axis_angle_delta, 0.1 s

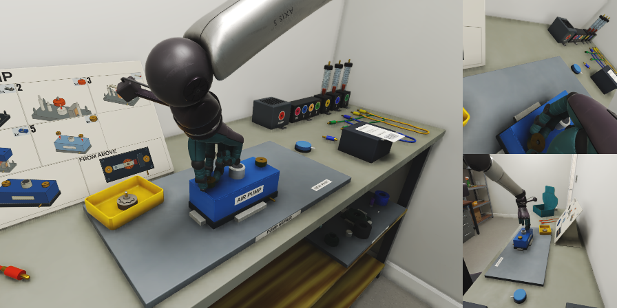R 485 288 96, 0 1 -100, 67 -74 -1, 19, tips 15 29 125, 24 62 125, 6 64 125, -10 41 61, -22 40 55. Camera 72 455 369, 80 -41 -45, -43 -90 5

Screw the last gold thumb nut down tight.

position: -0.1 -0.2 0.0; rotation: -0.04 0.01 -1.00 14.0; gripper: 0.4; thumb: 0.1 0.4 -0.1; index: 0.0 -0.2 0.0; middle: 0.0 -0.2 -0.1; ring: 0.0 0.0 0.0; little: 0.0 0.0 0.0
